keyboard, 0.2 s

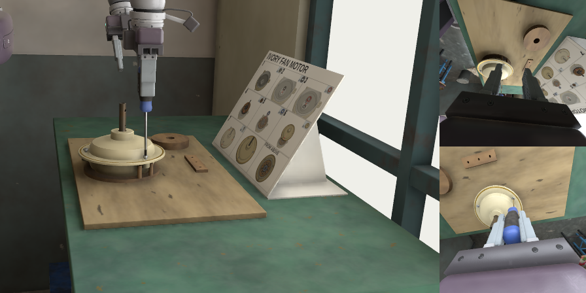R -137 213 1158, 0 100 1, 27 1 -96, 27. L -209 209 1442, 20 89 -40, 95 -9 29, 42. Base. Camera 1238, 2 27 96, 100 -6 0

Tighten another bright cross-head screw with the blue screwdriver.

R> f2 e15 x27
